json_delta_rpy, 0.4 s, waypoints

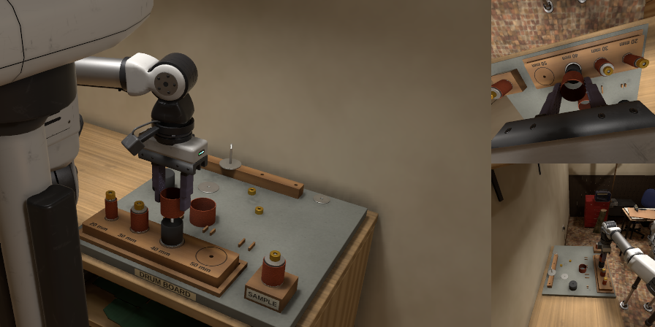R 533 -17 946, 0 0 -100, 1 100 0, 42. Base. Camera -163 -486 1455, 80 38 -46, 46 -89 7

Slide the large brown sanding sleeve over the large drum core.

{"arm": {"position": {"x": -0.9, "y": -0.1, "z": -15.4}, "rotation": {"roll": 0.0, "pitch": -0.1, "yaw": 0.0}, "grip": 0.37}, "base": {"forward": -0.2, "left": -0.1, "turn_left": 0.0}}
